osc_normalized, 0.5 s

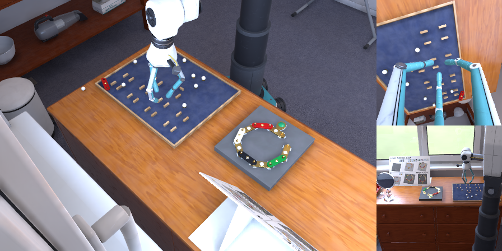R 271 -521 70, -6 -10 -99, -40 -91 12, 34, tips 0 -23 199, 21 12 199, -21 12 199. Base. Camera 998 -736 837, -58 24 -78, 42 91 -3

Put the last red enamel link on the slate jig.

[-0.604, -0.430, 0.000, -0.098, 0.057, 0.333, 0.60, 0.000, 0.000, 0.000, 0.000, 0.000, 0.000, 0.000, 0.000, 0.000, 0.000, 0.000, 0.000]
